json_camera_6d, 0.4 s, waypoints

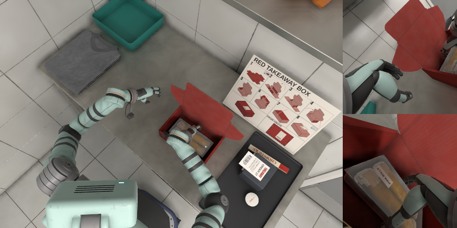R 93 112 1217, 10 48 87, 63 -71 32, 81, tips 13 -19 99, 18 97 99, 3 97 101. L -81 -70 1125, 28 22 93, -81 57 11, 43, tips 12 -11 104, 18 -67 105, 4 -67 105. Base. Camera 1185, 1 -40 -92
{"right": {"position": [0.093, 0.112, 1.217], "rotation": [-0.773, -0.516, 0.369, 0.627, -0.711, 0.318], "gripper": 0.081, "thumb": [0.013, -0.019, 0.099], "index": [0.018, 0.097, 0.099], "middle": [0.003, 0.097, 0.101]}, "left": {"position": [-0.081, -0.070, 1.125], "rotation": [0.512, 0.790, -0.337, -0.811, 0.574, 0.114], "gripper": 0.043, "thumb": [0.012, -0.011, 0.104], "index": [0.018, -0.067, 0.105], "middle": [0.004, -0.067, 0.105]}, "base": [0.000, 0.000, 0.000]}

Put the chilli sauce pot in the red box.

{"right": {"position": [0.094, 0.110, 1.210], "rotation": [-0.773, -0.516, 0.369, 0.627, -0.711, 0.318], "gripper": 0.081, "thumb": [0.013, -0.019, 0.099], "index": [0.018, 0.097, 0.100], "middle": [0.004, 0.098, 0.100]}, "left": {"position": [-0.081, -0.070, 1.125], "rotation": [0.512, 0.790, -0.337, -0.811, 0.574, 0.114], "gripper": 0.043, "thumb": [0.012, -0.011, 0.104], "index": [0.018, -0.066, 0.105], "middle": [0.004, -0.067, 0.105]}, "base": [0.000, 0.000, 0.000]}
